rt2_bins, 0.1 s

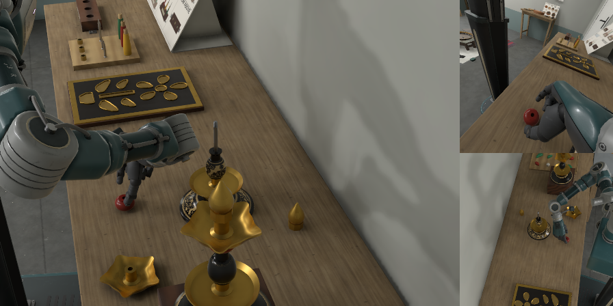R 275 -171 49, -37 -9 -93, -26 96 1, 37, tips 15 11 124, 14 82 125, 7 44 74, -10 40 66, -21 39 59. Base. Camera 402 -1246 888, 7 81 -58, 100 -8 0

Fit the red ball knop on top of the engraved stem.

0 129 128 124 128 128 128 158 128 129 128 128 127 128 128 128 128 128 128 128 128 128 128 128 128 128
